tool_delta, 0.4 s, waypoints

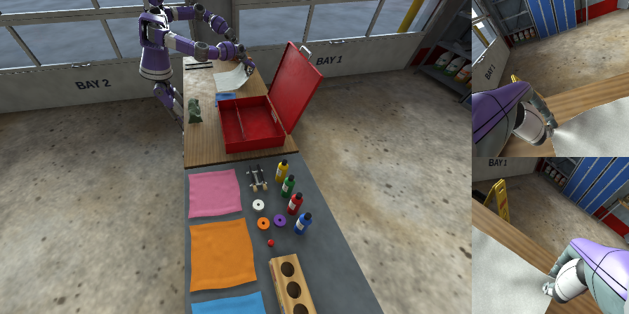R 87 777 1507, -10 99 -2, 98 10 18, 0, tips 16 42 123, 17 54 124, 7 45 63, -10 44 55. L 38 776 1778, -1 96 -27, -94 -10 -32, 0, tips 10 -46 121, 20 -50 123, 6 -45 63, -10 -43 56. Base. Camera 1734, -1 76 64, 100 2 0

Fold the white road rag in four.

R500492495t501515494i503485493m500500500r500499500 L499507496t508489495i500512494m500500500r500501501 B500500500
